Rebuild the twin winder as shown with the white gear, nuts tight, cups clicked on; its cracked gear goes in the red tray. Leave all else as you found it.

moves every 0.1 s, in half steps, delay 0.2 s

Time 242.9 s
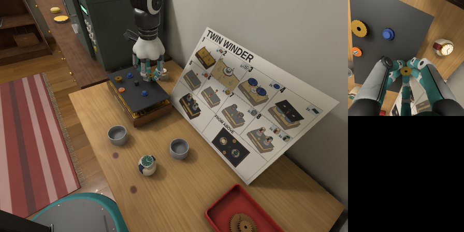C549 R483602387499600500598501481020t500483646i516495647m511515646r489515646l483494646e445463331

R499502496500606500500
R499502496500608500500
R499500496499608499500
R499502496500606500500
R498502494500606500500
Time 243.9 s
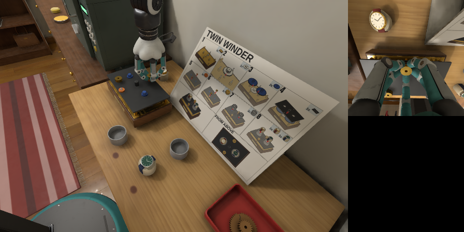C549 R484602387500600500466500406021t500482646i517494647m512515647r489516646l483494647e445463331

Rt500499500m500501500l499500500
Rt500498500i501499500m500502500r499502500l498500500
R499498496t500496499i503499499m501504499r498503499l496499499
Rt500497500i503499499r499502500
Rm501501500r499501500l498499500
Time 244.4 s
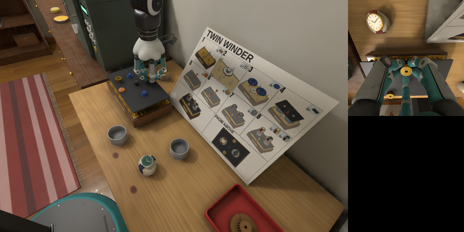C549 R483603386500600500464500407028t500479646i520494647m513519646r487518646l480493646e445463331

R500496497500484500500i502499500
R499496499500444500500t500499500
R499498499501410499500
R499498499501396499500
R500498497500394500500
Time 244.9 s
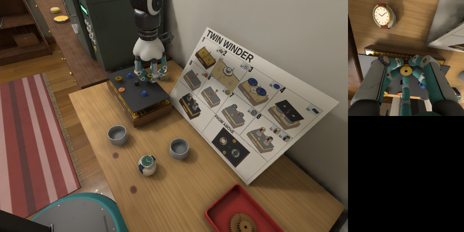C549 R483602387500600500510500401030t500477646i522493647m514519647r487518646l478493647e445463331

R500498497500396500500
R499498496500396500500
R499498496500394500500
R499498499500394500500
R499498499500396500500
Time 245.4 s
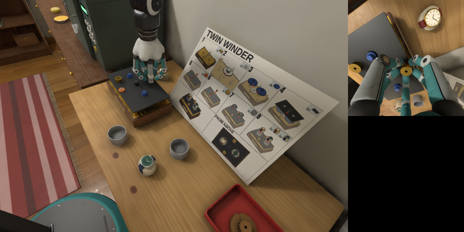C549 R483602386500600500583500445030t500477646i523493647m514519647r487518646l478493647e445463331

R499496499501396501500
R500496497501394501500
R500498497500394500500
R499498496500394500500
R497498497500396500500
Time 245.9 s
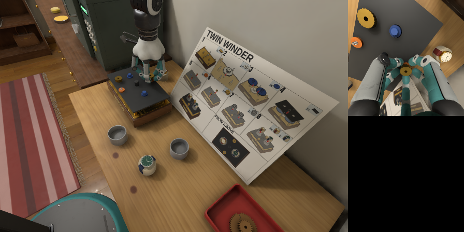C549 R483602387500600500588500547030t500477646i523493647m514519647r487518646l478493647e445463331

R500498497500396500500
R500498497500394500500
R500498497500394500500
R499498499501396499500
R499498499501396499500
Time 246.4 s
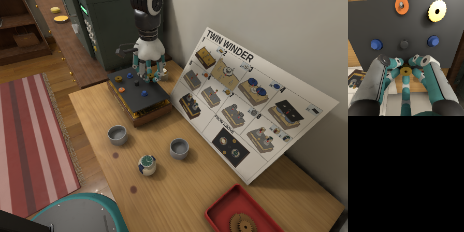C549 R484602386500600500510500600030t500477646i523493647m514519647r487518646l478493647e445463331

R497496497500394500500
R497496497500394500500
R499498499500394500500
R500498497500394500500
R500498497500396500500
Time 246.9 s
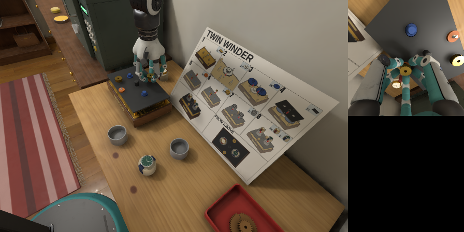C549 R483602387500600500429500571030t500477646i523493647m514519647r487518646l478493647e445463331

R500498497500396500500
R497498497500394500500
R497498497501394499500t500501501i498501500m499498500l502501500
R500498497503396500500t500504501i495502500m497496500r502497501l505502500
R500498497500400500500i495502500m497496500r502497500
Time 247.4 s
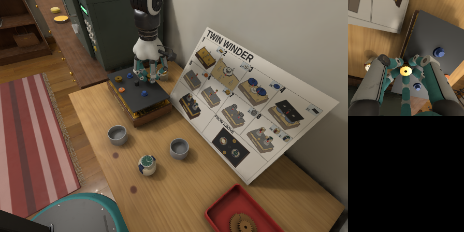C549 R483602386500600500404500471029t500477647i522493647m513518647r487518646l479493647e445463331

R500498497500430500500t500506500i494502500m497496500r503496500l505502500
Rt500506500i497501500m497495500r503495500l501500500
R497496497500530500500t500501499i499499499m500499499r503496500
R497498497500578500500t500505497i492501496m497495497r504496497l507502497
R499500499500600500500t500509495i486504493m492491493r506491493l514504493
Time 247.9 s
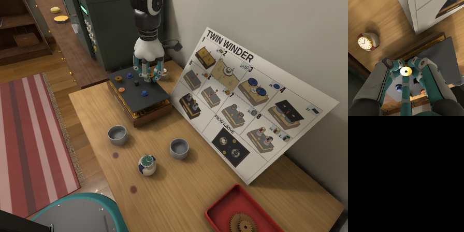C549 R483602386500600500418500443021t500481648i519494648m511515648r489515648l481494648e445463331

R500498497500606500500t500513493i482506490m489488491r508488491l517505490
R500496497500606500500
R497496497500606500500l516503491
R497496497500606500500
R497496497500606500500i484505491
